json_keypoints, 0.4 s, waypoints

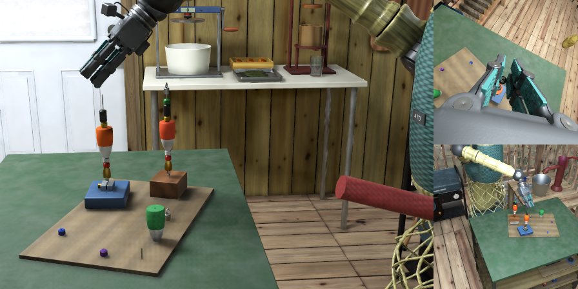R 965 4 311, 68 12 -72, 18 -98 0, 14. Camera 857 1235 531, -12 -95 -30, -99 13 0
{"arm": {"points": [882.9, -10.5, 397.3, 961.7, 20.8, 310.7, 967.7, -12.8, 310.8]}}

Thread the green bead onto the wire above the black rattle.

{"arm": {"points": [874.0, -12.9, 381.8, 953.5, 15.5, 295.2, 958.5, -13.9, 295.3]}}
